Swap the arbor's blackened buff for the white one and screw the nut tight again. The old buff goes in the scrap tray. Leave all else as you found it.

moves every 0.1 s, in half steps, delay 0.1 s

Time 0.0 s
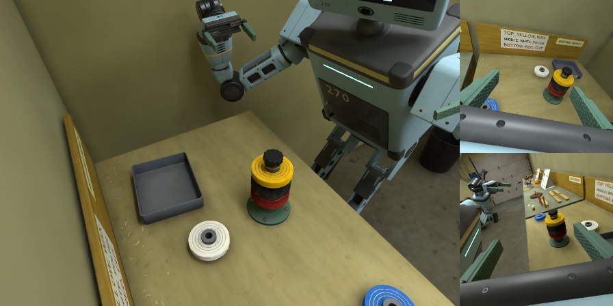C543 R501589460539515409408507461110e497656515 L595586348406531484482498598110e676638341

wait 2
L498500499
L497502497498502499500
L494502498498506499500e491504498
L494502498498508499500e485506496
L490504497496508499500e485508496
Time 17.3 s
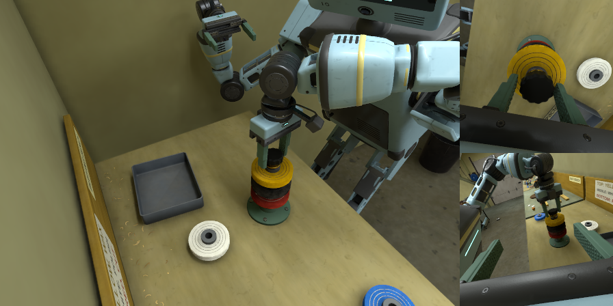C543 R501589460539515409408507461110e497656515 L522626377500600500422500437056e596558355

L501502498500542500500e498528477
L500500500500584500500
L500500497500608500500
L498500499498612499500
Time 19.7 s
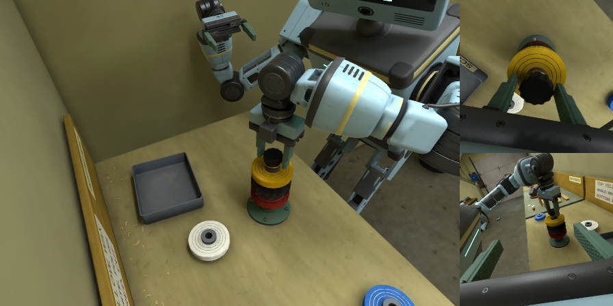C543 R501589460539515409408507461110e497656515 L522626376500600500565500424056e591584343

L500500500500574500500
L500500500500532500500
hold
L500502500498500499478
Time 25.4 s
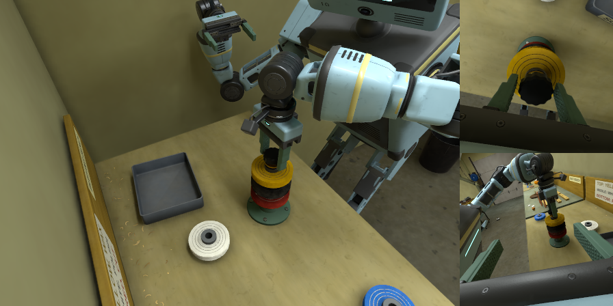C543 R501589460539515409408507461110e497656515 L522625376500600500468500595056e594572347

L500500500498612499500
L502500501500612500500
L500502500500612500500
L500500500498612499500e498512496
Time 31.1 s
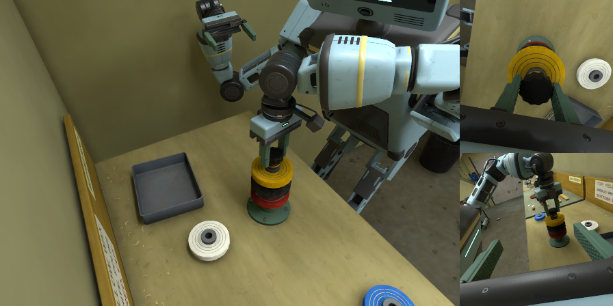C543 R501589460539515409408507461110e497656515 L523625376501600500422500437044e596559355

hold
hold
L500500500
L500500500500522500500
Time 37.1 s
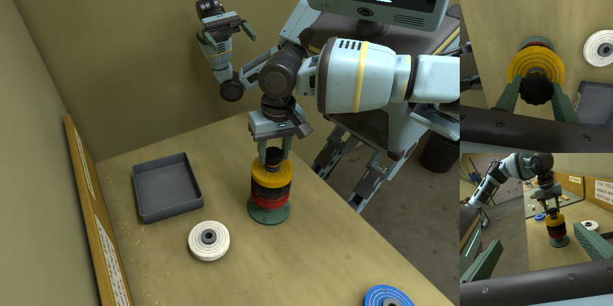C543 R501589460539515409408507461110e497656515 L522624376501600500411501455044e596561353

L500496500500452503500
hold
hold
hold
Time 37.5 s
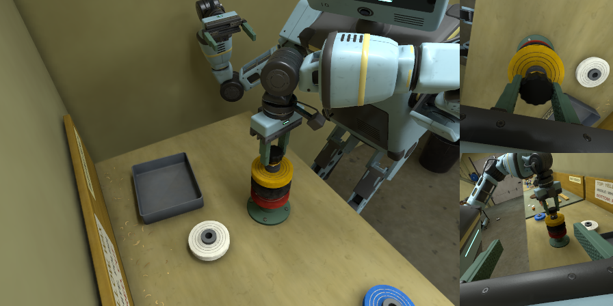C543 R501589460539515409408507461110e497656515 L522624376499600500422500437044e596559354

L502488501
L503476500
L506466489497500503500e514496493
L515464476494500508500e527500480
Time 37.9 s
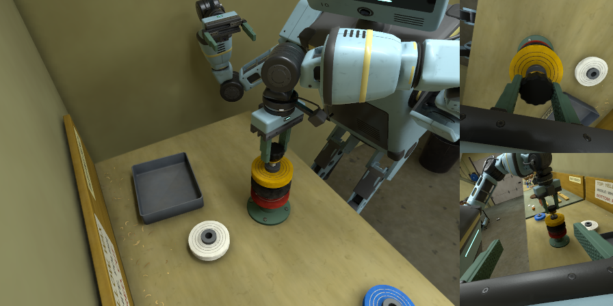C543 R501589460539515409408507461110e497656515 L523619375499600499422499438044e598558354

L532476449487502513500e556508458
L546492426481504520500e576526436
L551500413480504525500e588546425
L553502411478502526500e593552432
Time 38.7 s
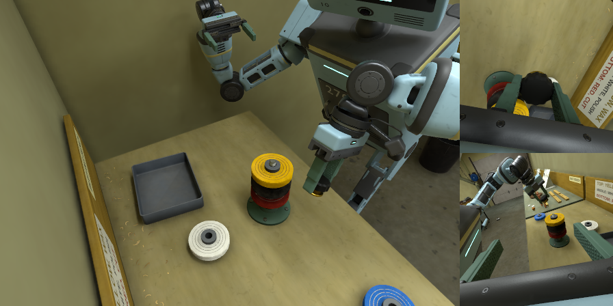C543 R501589460539515409408507461110e497656515 L542617343466590472427456447044e633576331

L531498450487502515500
L520500470491502508500
L507500488
L503500497
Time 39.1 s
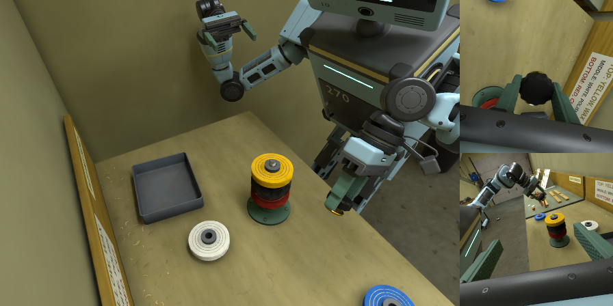C543 R501589460539515409408507461110e497656515 L547617335459585467430447452044e643581329

hold
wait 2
R501500496501500498500
R500500487503500497500
R502498478505498497500
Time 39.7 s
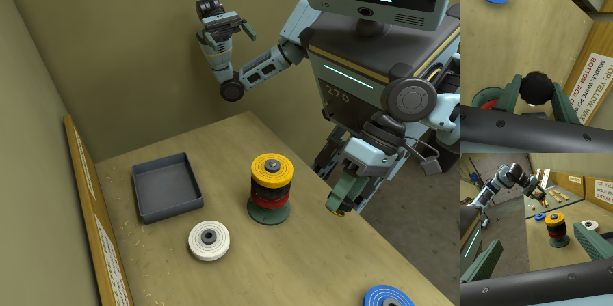C543 R501589460539516409408508461110e497656514 L547617335459585467430447452044e643581329

R504498470509498495500e491488480
R506498461511498493500e489486473
R510500451512498492500e489484470
R512500442515498492500e487480471
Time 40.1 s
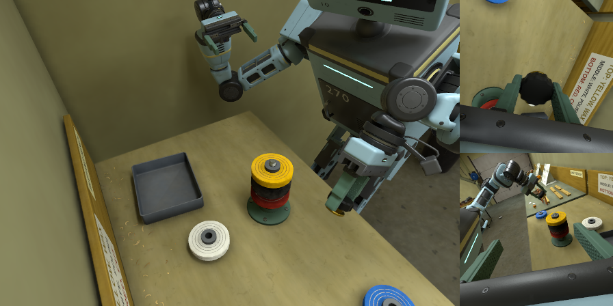C543 R502589452542520411409514461110e495653509 L547617335459585467430447452044e643581329

R515500437518498491500e486474467
R521502431522500492500e485470462
R524504427524502494500e485468459
R528506422525502495500
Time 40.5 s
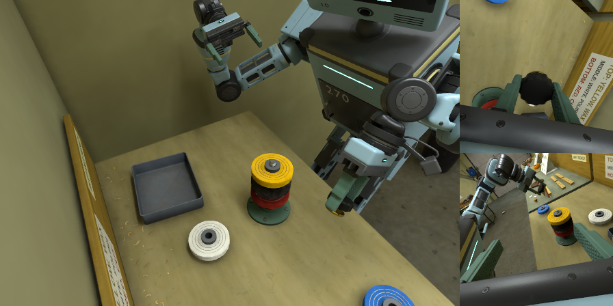C543 R506590438544530415411525463110e492646501 L547617335459585467430447452044e643581329

R532512420527504496500
R535516420527506499500
R538520420528510500500
R539524421529512503500e492450460
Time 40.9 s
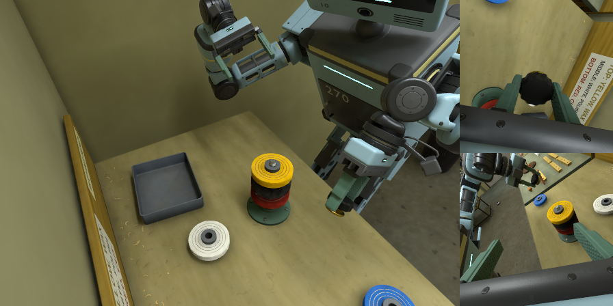C543 R513592420542546422410534472110e489637491 L547617335459585467430447452044e643581329

R538528425529514506500e492448462
R536532428526516509500e495448462
R532536433525516510500e498450462
R529536441523518514500e501448464
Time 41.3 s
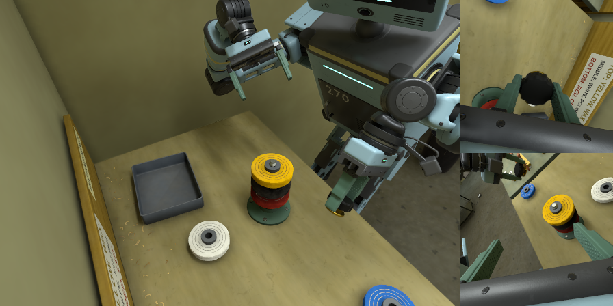C543 R521599404531563429407534489110e488626483 L547617335459585467430447452044e643581329

R523540447521520515500e503450468
R517540452517520517500e504452470
R512538458516520518500e505454473
R507536464513520519500e507456472
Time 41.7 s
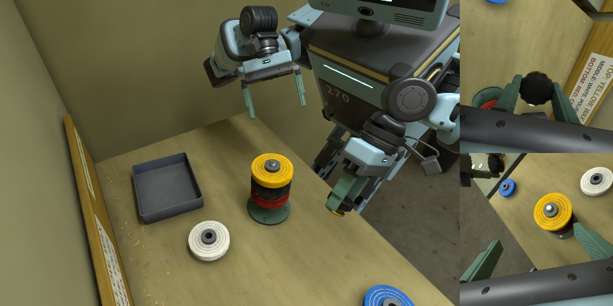C543 R525608393513576437403523507110e489616476 L547617335459585467430447452044e643581329

R501532467510520516500e507460479
R498530475508518515500e506464484
R494526479506516515500e506468487
R493522484504514514500e505472491
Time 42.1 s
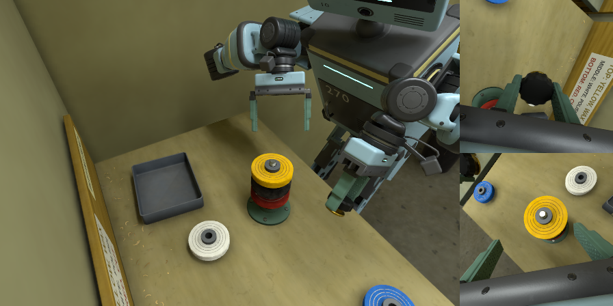C543 R525614386495582442403510523110e490608472 L547617335459585467430447452044e643581329

R493516486503510513500e506476489
R495514491502508510500e505484491
R495510493502506507500e505492491
Re503492497
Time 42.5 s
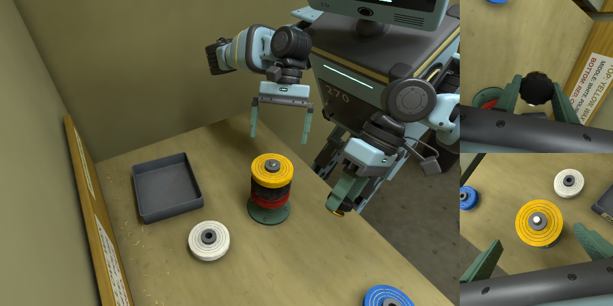C543 R524618383484582445405501530110e491604470 L547617335459585467430447452044e643581329

hold
hold
hold
hold
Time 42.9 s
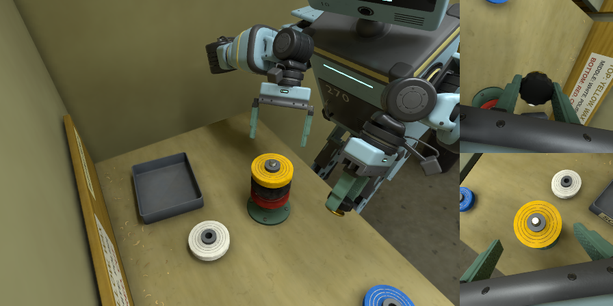C543 R524618383482582445405500531110e491604470 L547617335459585467430447452044e643580329

B501501500
B505505500
B511511500
B514514500
B511511500
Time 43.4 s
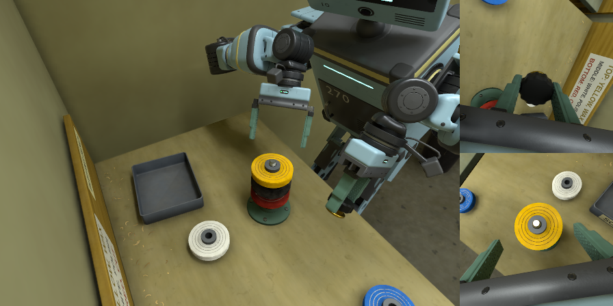C543 R523618380482582445405500531110e491604465 L547616332459585467430447452044e642580324

hold
hold
L501494508
hold
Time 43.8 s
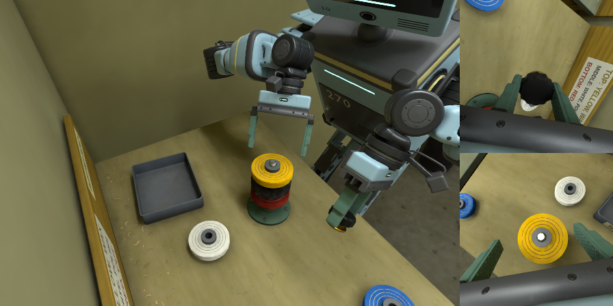C543 R522618377483582445405500531110e490604463 L546616329459585467430447452044e642580322

hold
hold
hold
R498508499
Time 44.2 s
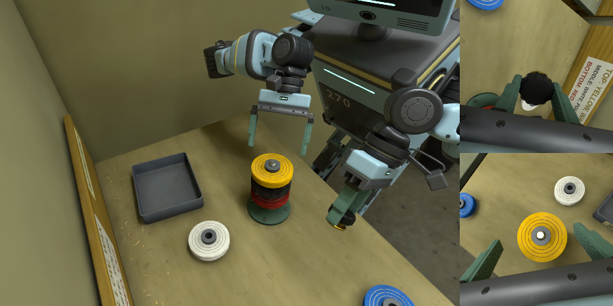C543 R522618376483582445405500531110e490604463 L546617328459585467430447452044e641580322

R497520495
R492538491
R492548491
R494546492
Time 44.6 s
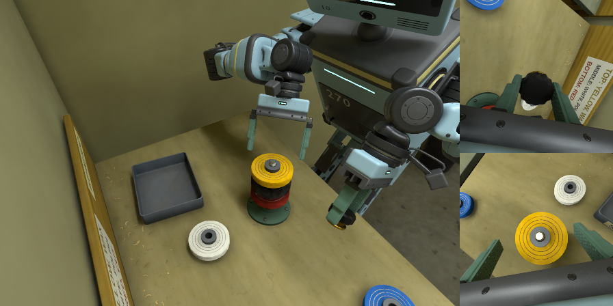C543 R521624375483582446405500531110e490608464 L546617328459585467430447452044e641580322

R495538493
R497534495
R500530497
R500526497
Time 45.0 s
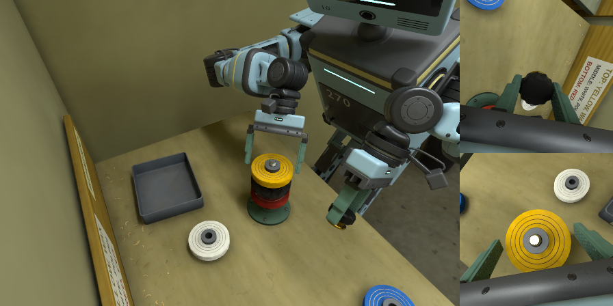C543 R520632374482582446405500531110e490613465 L546617328459585467430447452044e641580322

R498520499
R500512500
hold
hold
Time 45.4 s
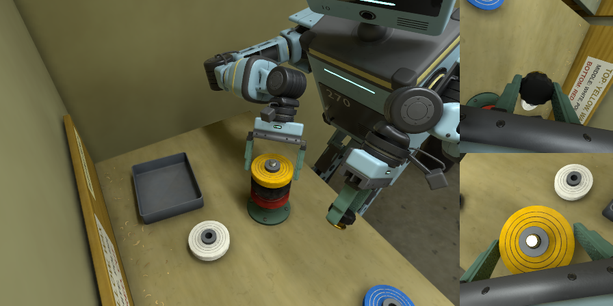C543 R520636374482582445405500531110e490614465 L546617328459585467430447452044e641580322

R500500500500500500475
hold
hold
hold
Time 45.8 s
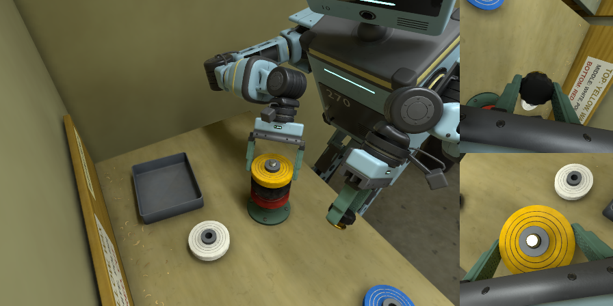C543 R520636374482582445405500531097e490614465 L546617328459585467430447452044e641580322

hold
hold
R500486500
R500470500
R500444500
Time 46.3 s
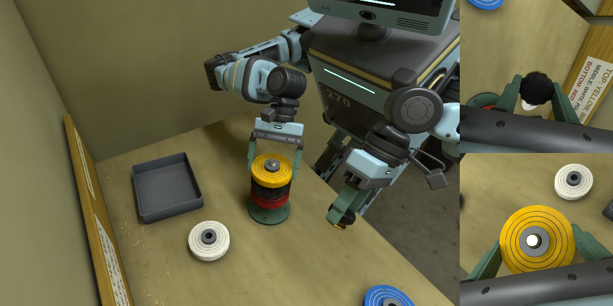C543 R520634374482582445405500531096e490613464 L546617328459585467430447452044e641580322

R497428503
R486424514500504500500
R468440533500510500500
R446472556500518500500
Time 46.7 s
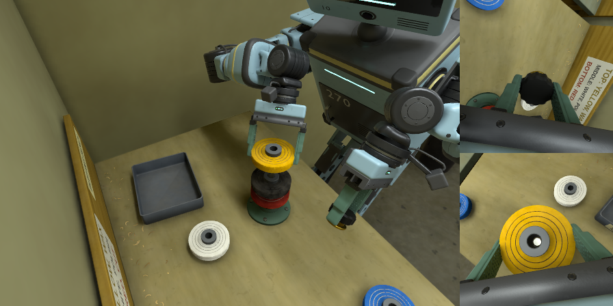C543 R518620375481582446405500533096e489605465 L546617328459585467430447452044e642580322

R432504573500522500500
R425522578500524500500
R425528578500524500500
R431544570500524500500
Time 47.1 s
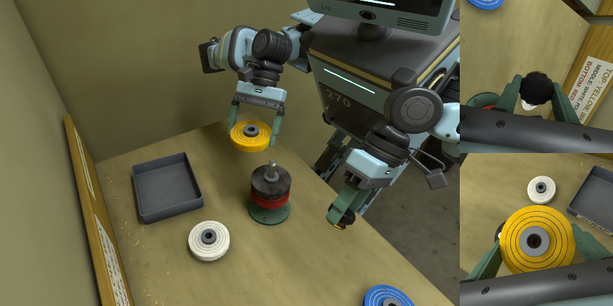C543 R504620391473582449412500547096e483608482 L546617328459585467430447452044e642580322

R441564562500522500500
R459584544502514501500
R475598526e498548553
R488606511
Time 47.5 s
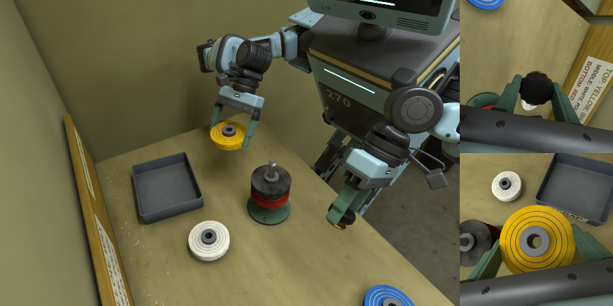C543 R493636403466582453419500558096e481618496 L546617328459585467430447452044e642580322

R497606503
R501600498
R501588498498500499500
R500566500
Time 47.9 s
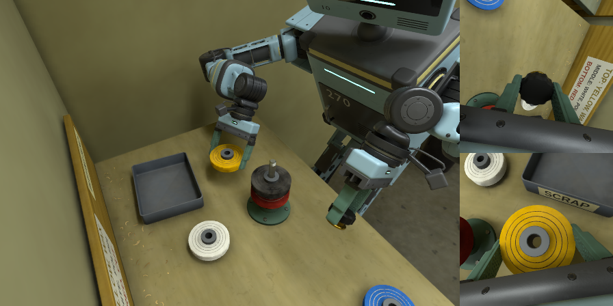C543 R492658404466582454419500558096e483629500 L546617328459585467430447452044e642580322

R500546503
R500528500
R500522500
hold
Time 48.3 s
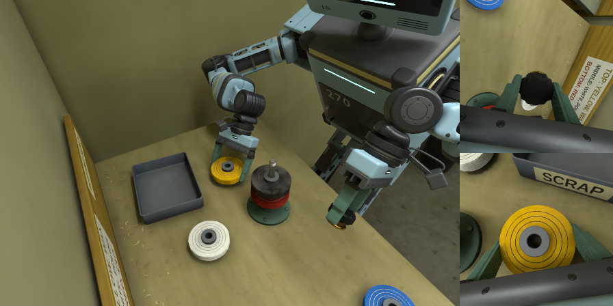C543 R492667404467582453419500558096e485633501 L546617328459585467430447452044e641580322

R502502501
hold
R500500500
R500500500500500500514
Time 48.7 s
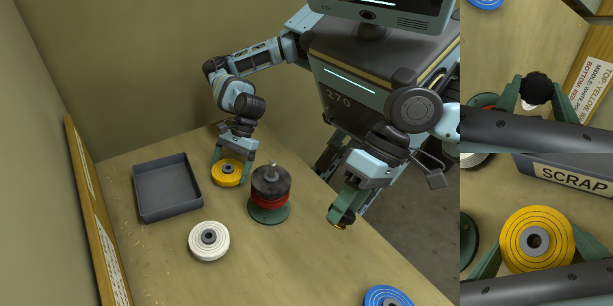C543 R492668404467582453419500558096e485634501 L546617328459585467430447452044e641580322

hold
hold
hold
R500498500e497492497
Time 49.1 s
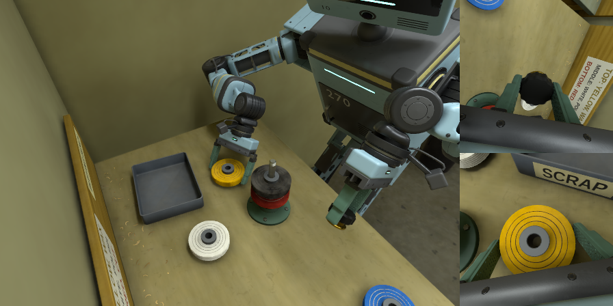C543 R492668404467582453419500558110e485634501 L546617328459585467430447452044e641580322

R500488500
R500470500
R500444500
R500420500
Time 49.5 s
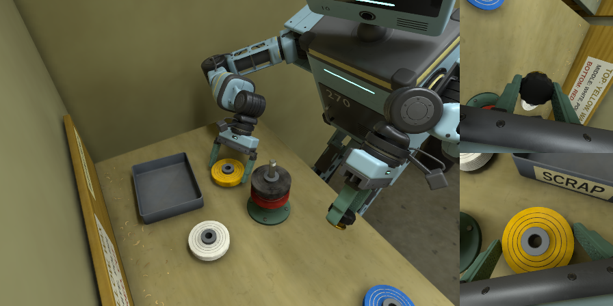C543 R492664404467582453419500558110e483630501 L546617328459585467430447452044e641581322

R500404500
R500396500e490442481
R501392498e491436480
R504392495
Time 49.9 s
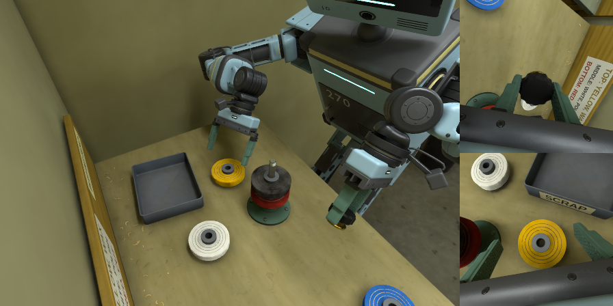C543 R492643404467582453419500558110e481618497 L546617328459585467430447452044e641580322

R516400484502498501500
R531410469502494501500
R553432448499484502500
R569454432496476502500
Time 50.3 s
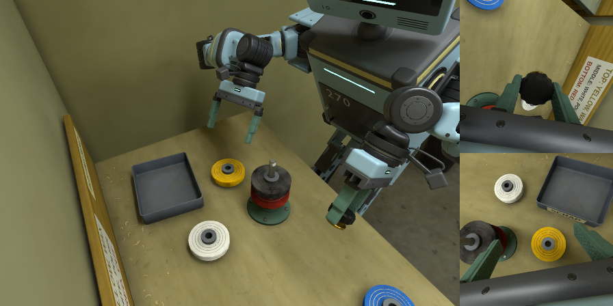C543 R497622399468582452417500556110e482607485 L546617328459585467430447452044e641580322

R577478426496474502500
R580496426497474500500
R576516428497476500500
R568536434496480502500
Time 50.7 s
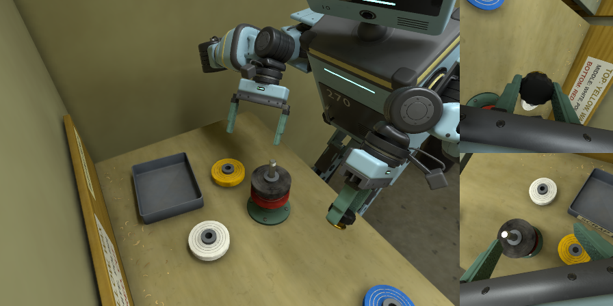C543 R513618383477581445408500539110e487606469 L546617328459585467430447452044e641580322

R541566456497488500500
R517586480
R501582493
R498564496e498530509
